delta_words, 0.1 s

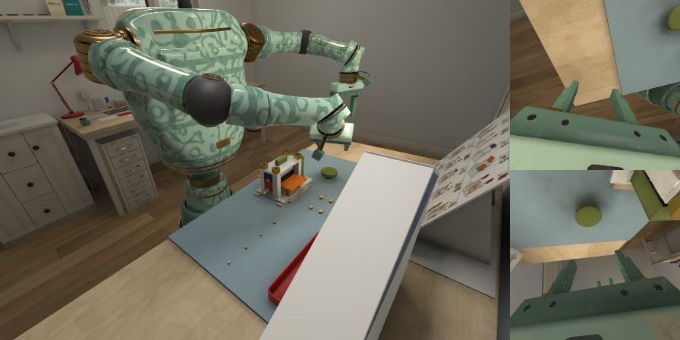R 225 320 704, 28 70 65, -92 0 40, 71. L 325 289 918, 0 100 1, -95 1 -31, 59. Base. Camera 450, -3 49 87, 100 7 0

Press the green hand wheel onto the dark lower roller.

R right 0 L right 0 tipaway 0 B500500500
